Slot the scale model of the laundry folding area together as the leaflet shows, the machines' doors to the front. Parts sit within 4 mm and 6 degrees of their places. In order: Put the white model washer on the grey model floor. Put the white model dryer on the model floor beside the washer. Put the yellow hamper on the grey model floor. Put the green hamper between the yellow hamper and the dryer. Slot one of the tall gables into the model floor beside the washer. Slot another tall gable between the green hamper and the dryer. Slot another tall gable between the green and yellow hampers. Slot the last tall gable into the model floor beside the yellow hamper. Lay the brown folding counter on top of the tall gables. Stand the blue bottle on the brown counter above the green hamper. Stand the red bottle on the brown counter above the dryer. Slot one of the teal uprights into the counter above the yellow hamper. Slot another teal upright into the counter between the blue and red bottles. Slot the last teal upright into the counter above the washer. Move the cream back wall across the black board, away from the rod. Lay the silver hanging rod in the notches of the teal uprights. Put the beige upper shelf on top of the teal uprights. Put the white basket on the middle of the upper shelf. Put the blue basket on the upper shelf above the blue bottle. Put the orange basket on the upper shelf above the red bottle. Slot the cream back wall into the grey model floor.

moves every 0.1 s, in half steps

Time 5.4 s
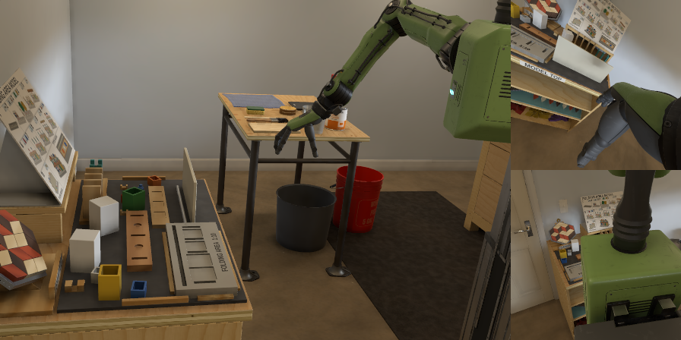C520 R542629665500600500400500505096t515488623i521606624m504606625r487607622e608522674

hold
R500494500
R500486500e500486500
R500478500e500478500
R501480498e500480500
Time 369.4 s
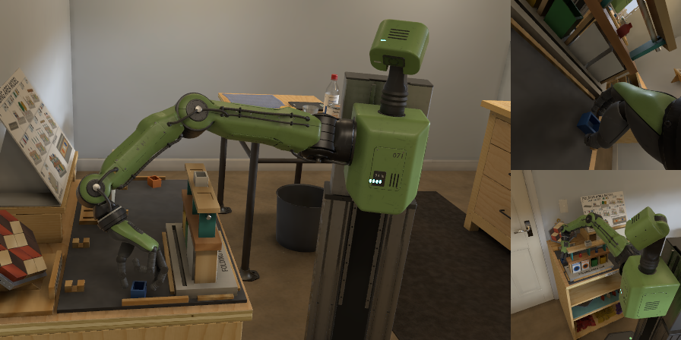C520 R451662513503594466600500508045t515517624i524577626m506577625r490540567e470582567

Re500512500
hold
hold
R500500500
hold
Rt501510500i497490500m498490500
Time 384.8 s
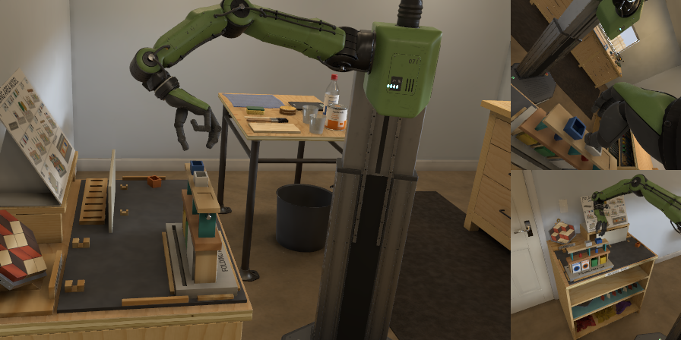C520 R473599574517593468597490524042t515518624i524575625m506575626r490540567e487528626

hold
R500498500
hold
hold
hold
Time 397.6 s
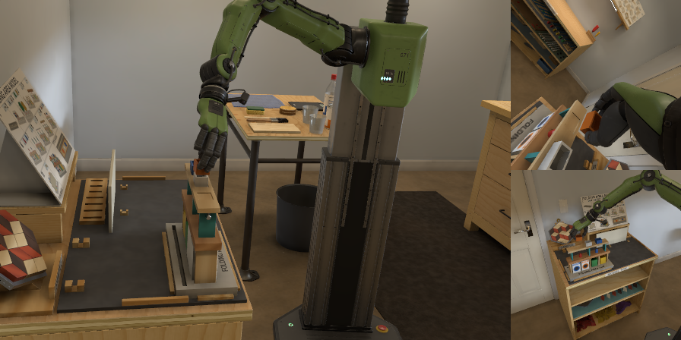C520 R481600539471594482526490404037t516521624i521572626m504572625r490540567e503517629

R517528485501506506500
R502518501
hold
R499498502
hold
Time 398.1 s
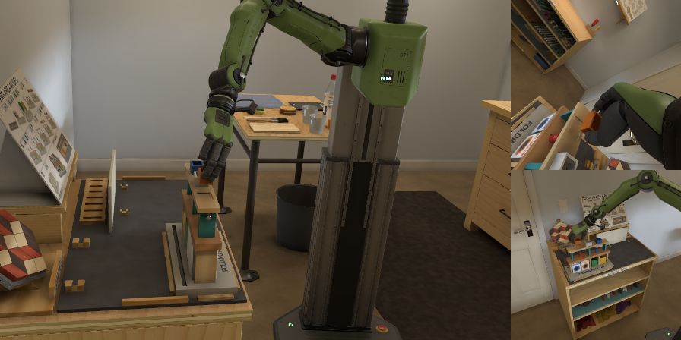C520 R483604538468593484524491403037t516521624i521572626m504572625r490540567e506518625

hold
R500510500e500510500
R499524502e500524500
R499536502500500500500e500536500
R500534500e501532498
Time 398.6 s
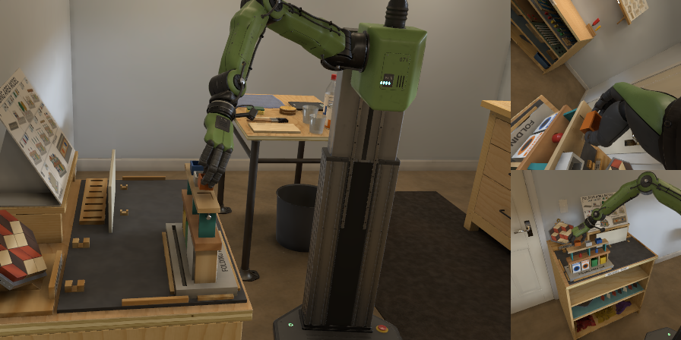C520 R483608538468593484524491403037t516521624i521572626m504572625r490540567e506522625

R501520498e501520498
hold
hold
hold
hold
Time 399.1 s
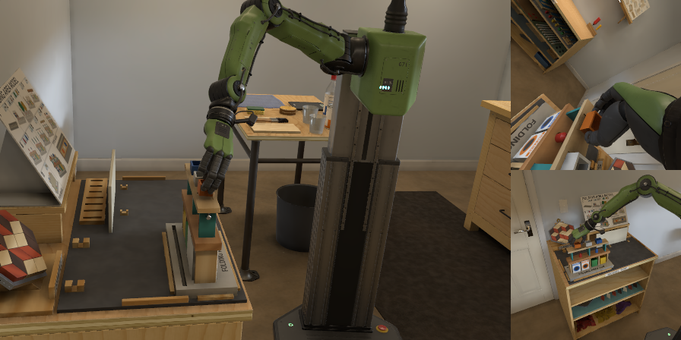C520 R483611537467593484524491403037t516521624i521572626m504572625r490540567e506525625

R500504500
R500508500502500501500
R500508500
R500506500
R502504501
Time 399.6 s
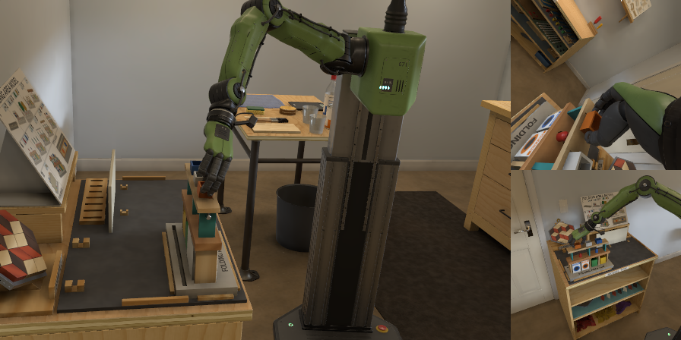C520 R483612537467593485524492403037t516521624i521572626m504572625r490540567e506525624

R503502505
hold
R503500505
R502502501504500495500
R500504497509500495500
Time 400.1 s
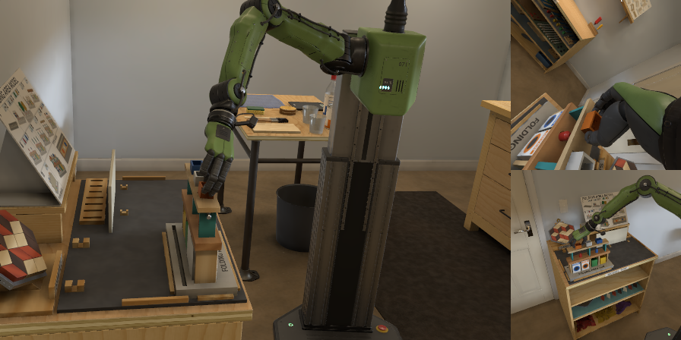C520 R483613538468594485524493403037t516521624i521572626m504573625r490540567e506525625

R498504493512500494500
R498504493512500494500
hold
hold
hold
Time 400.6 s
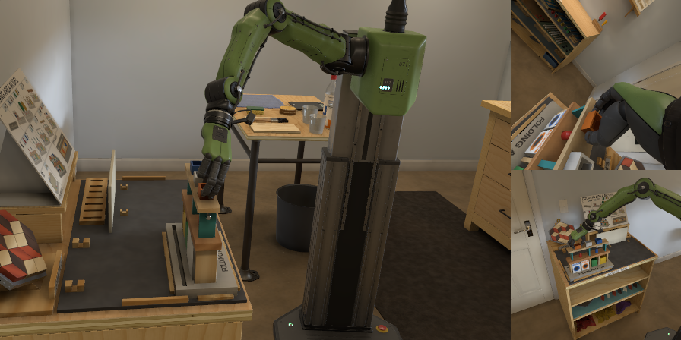C520 R483613537471596492524499403037t515521624i521572626m504572625r490540567e508527622

R500500500
R500494500e500494500
R500484500e500484500
R500480500e500480500
R502486501
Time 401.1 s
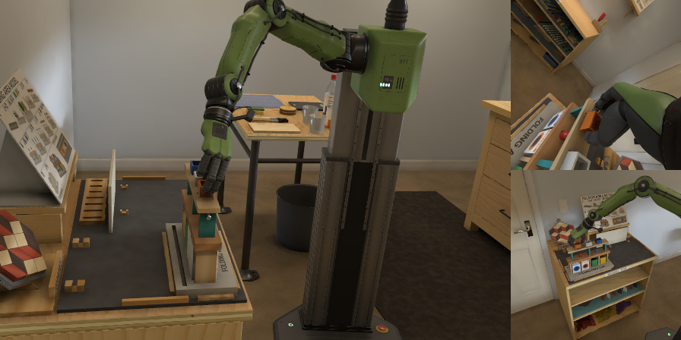C520 R483611537471596492524499403037t516521624i521572626m504572625r490540567e508524622

hold
hold
hold
hold
R503498500493500505500
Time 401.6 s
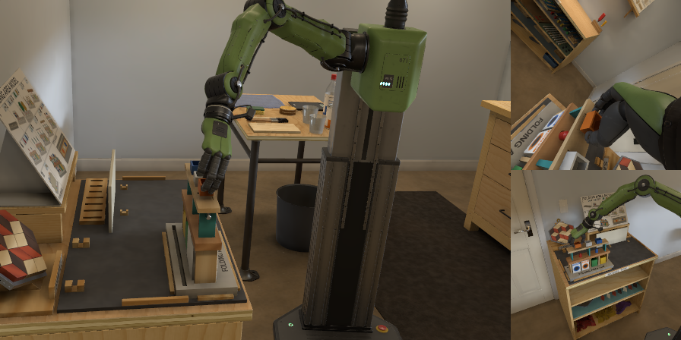C520 R483611537472596492524499403037t516521624i521572626m504572625r490540567e508524622

R506498499487500510500
R506498499486502512500
R504498501489502507500
R503498500495500503500
hold
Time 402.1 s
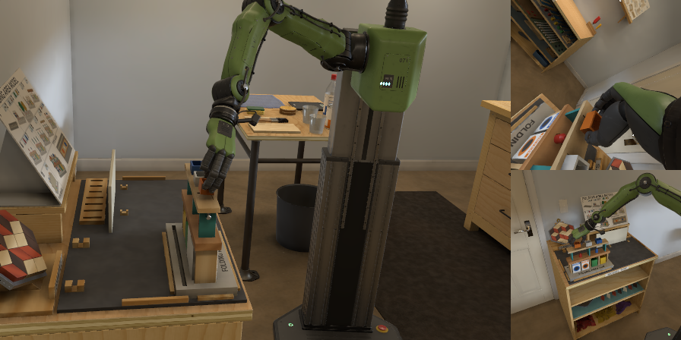C520 R484610537466592484523492403037t516521624i521572626m504572625r490540567e507522624

hold
hold
R500504500502500501500
R500508500
R500510500502500501500
R500508500502500501500
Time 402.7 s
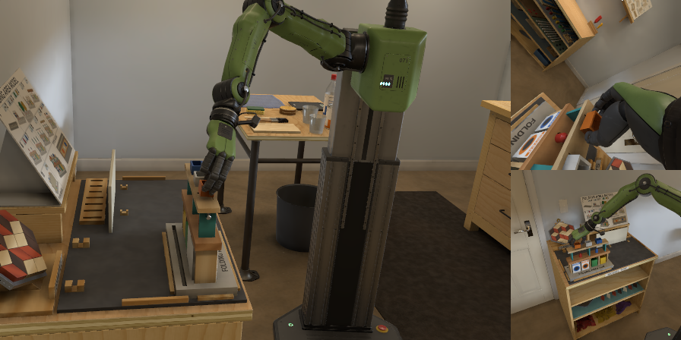C520 R484611537465592484524493403037t516521624i521572626m504572625r490540567e507523623

R502504501
R502500504
R503500505498500499500
R503500505
R502502501504500495500
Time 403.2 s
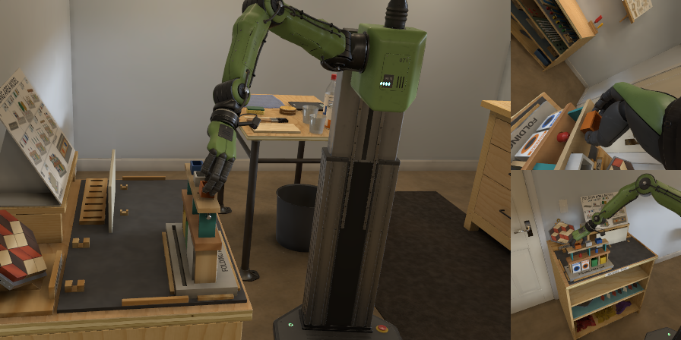C520 R484612538464592484524493403037t516521624i521572626m504573625r490540567e507523624

R500504497511500493500
R498504493513500493500
R498504493512500494500
hold
hold
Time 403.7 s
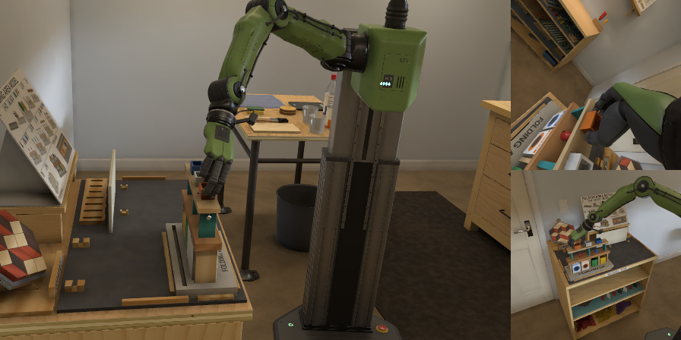C520 R484613537469595492524499403037t515521624i521572626m504573625r490540567e509525620

hold
hold
hold
hold
R498502499
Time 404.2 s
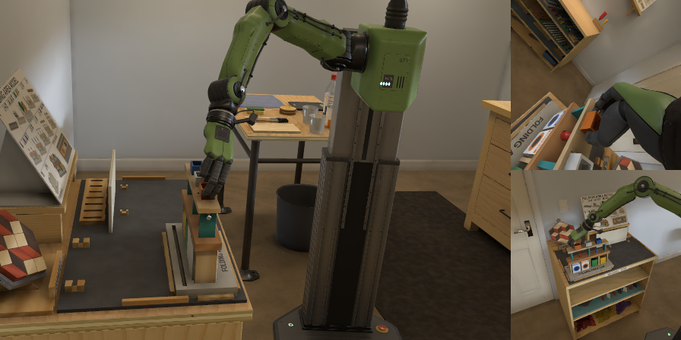C520 R484613537469595492524499403037t515521624i521572626m504573625r490540567e509525620

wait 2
R500500500
hold
R500498500
R500492500e500490500
R500486500e500486500
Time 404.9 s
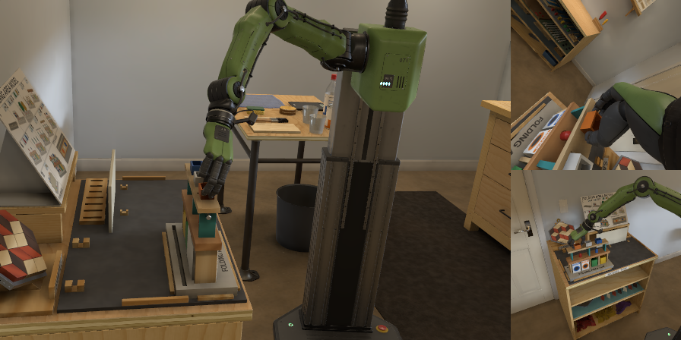C520 R484612537469595492524500403037t515521624i521572626m504573625r490540567e509525620

hold
hold
hold
hold
R500498500
R502490501e500490500
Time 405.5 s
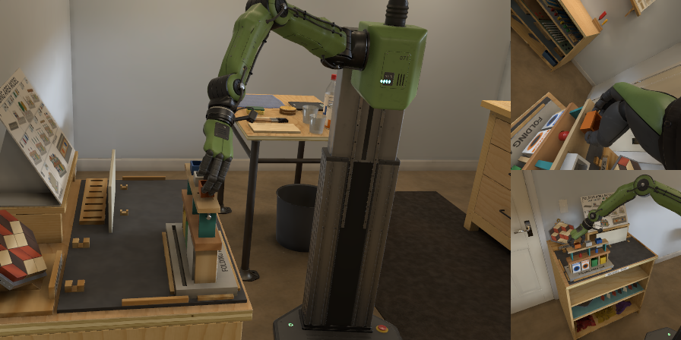C520 R483611537469595492524500403037t516521624i521572626m504573625r490540567e509523620

R502486501e501486498
R502488501e501488498
hold
hold
hold
hold
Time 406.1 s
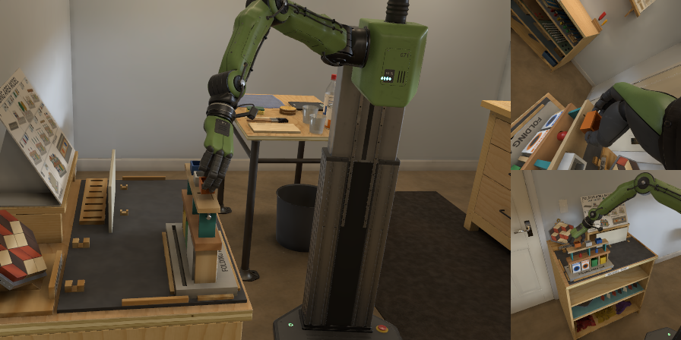C520 R484609537469595492524500403037t516521624i521572626m504573625r490540567e509521620

R500502500496500505500
R500506500490500510500
R502508501486500514500
R500508503485500516500
R500506503489502514500
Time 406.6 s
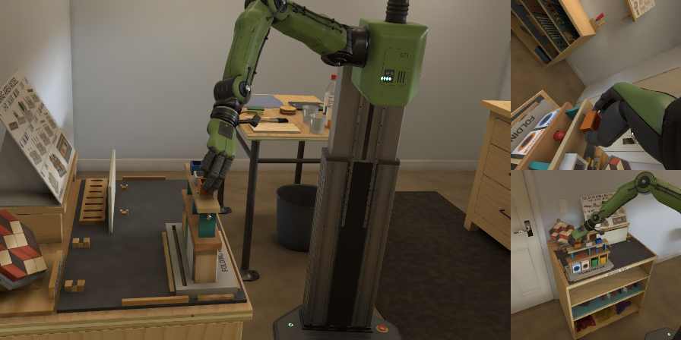C520 R483610537461591485523494403037t516521624i521572626m504573625r490540567e508521621

R500502503494500508500
R502500501497500503500
hold
hold
R502504501
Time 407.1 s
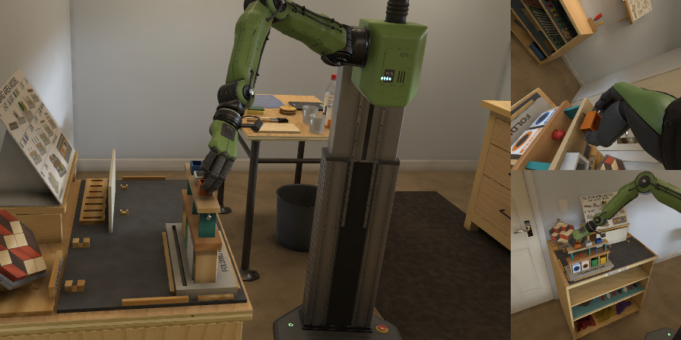C520 R483611537457589482523492403037t516521624i521572626m504573625r490540567e508520622

R503508500502500501500
R503508500
R501506498
R502504501
R502502504
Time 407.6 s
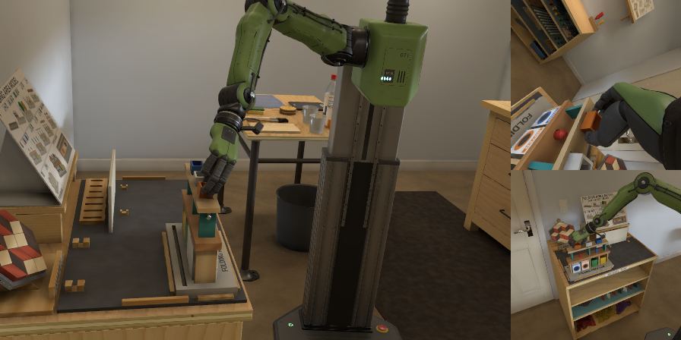C520 R483613537457589483523493403037t516521624i521572626m504573625r490540567e509521621

R503500505
R503500505
R500502503504500495500
R497502497509500492500
R497504495512500492500
